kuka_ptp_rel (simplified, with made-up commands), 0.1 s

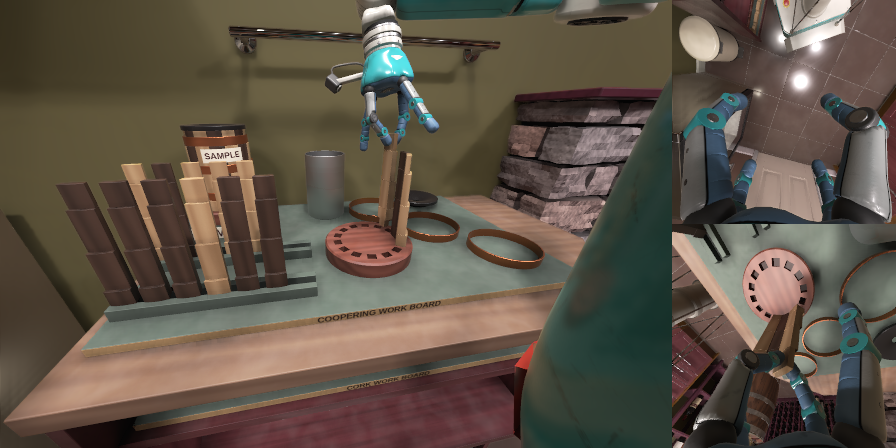R joints 64 90 -54 106 -70 103 -42, 359 -431 217, -25 4 -97, -25 -97 2, 2, tips 0 -8 122, 77 0 122, 0 7 122, -82 0 119. L joints 80 100 -56 130 -65 94 -101, 314 359 282, 1 -1 -100, -89 -46 0, 102, tips 0 58 123, 58 0 123, 0 -58 123, -58 0 123. Torso joints 451. Base. Head -46 26. Camera 140 -66 255, 62 -65 -43, -72 -69 0

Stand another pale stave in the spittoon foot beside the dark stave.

R: PTP_REL {A1 -0.11, A2 0.16, A3 -0.02, A4 0.31, A5 -0.26, A6 0.25, A7 -1.14}
R: GRIP(0.0)
L: GRIP(102.3)
